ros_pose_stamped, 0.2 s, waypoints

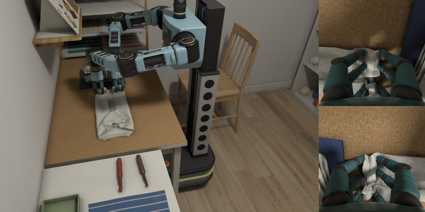R 390 -22 795, 0 4 -100, -15 99 4, 22, tips 19 -21 130, 19 17 130, -19 17 129, -19 -19 130. L 499 -20 795, 1 5 -100, 0 -100 -5, 27, tips 18 23 130, 19 -21 130, -19 -19 130, -19 23 130. Base. Camera 432 1284 1640, -17 -78 -60, -98 21 0
right_pose: {position: {x: 0.3904, y: -0.0219, z: 0.7953}, orientation: {x: -0.074, y: 0.997, z: 0.021, w: 0.002}}
right_gripper: {position: 0.0223}
right_thumb: {thumb_x: 0.0186, thumb_y: -0.0210, thumb_z: 0.1304}
right_index: {index_x: 0.0186, index_y: 0.0175, index_z: 0.1296}
right_middle: {middle_x: -0.0186, middle_y: 0.0173, middle_z: 0.1294}
right_ring: {ring_x: -0.0186, ring_y: -0.0190, ring_z: 0.1299}
left_pose: {position: {x: 0.4988, y: -0.0199, z: 0.7953}, orientation: {x: -1.000, y: -0.002, z: -0.003, w: 0.023}}
left_gripper: {position: 0.0273}
left_thumb: {thumb_x: 0.0185, thumb_y: 0.0225, thumb_z: 0.1303}
left_index: {index_x: 0.0186, index_y: -0.0210, index_z: 0.1299}
left_middle: {middle_x: -0.0186, middle_y: -0.0193, middle_z: 0.1296}
left_ring: {ring_x: -0.0186, ring_y: 0.0225, ring_z: 0.1302}
base: {forward: 0.0000, left: 0.0000, turn_left: 0.000}

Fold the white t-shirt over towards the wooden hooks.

right_pose: {position: {x: 0.3906, y: -0.0201, z: 0.7923}, orientation: {x: -0.074, y: 0.997, z: 0.025, w: 0.002}}
right_gripper: {position: 0.0384}
right_thumb: {thumb_x: 0.0186, thumb_y: -0.0258, thumb_z: 0.1314}
right_index: {index_x: 0.0186, index_y: 0.0290, index_z: 0.1316}
right_middle: {middle_x: -0.0186, middle_y: 0.0287, middle_z: 0.1319}
right_ring: {ring_x: -0.0186, ring_y: -0.0279, ring_z: 0.1319}
left_pose: {position: {x: 0.4989, y: -0.0180, z: 0.7924}, orientation: {x: -1.000, y: -0.001, z: -0.004, w: 0.023}}
left_gripper: {position: 0.0137}
left_thumb: {thumb_x: 0.0185, thumb_y: 0.0185, thumb_z: 0.1292}
left_index: {index_x: 0.0186, index_y: -0.0124, index_z: 0.1284}
left_middle: {middle_x: -0.0186, middle_y: -0.0123, middle_z: 0.1286}
left_ring: {ring_x: -0.0186, ring_y: 0.0135, ring_z: 0.1286}
base: {forward: 0.0000, left: 0.0001, turn_left: 0.001}
